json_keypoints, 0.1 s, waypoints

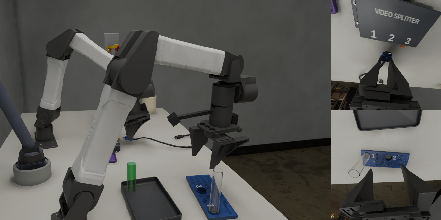R 395 -294 120, 2 3 -100, -1 100 3, 75. L 352 132 32, 26 -1 -97, 17 98 3, 20. Camera -11 -821 432, 46 84 -27, 88 -47 4
{"right": {"points": [393.0, -298.1, 240.2, 395.5, -342.0, 118.8, 394.6, -247.0, 121.7]}, "left": {"points": [320.9, 133.1, 148.4, 355.0, 151.5, 33.1, 348.1, 112.1, 31.7]}}

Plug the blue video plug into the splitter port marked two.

{"right": {"points": [393.0, -298.0, 240.2, 395.5, -341.9, 118.9, 394.6, -246.9, 121.7]}, "left": {"points": [306.9, 135.1, 140.3, 353.2, 147.2, 29.2, 347.5, 116.7, 27.9]}}
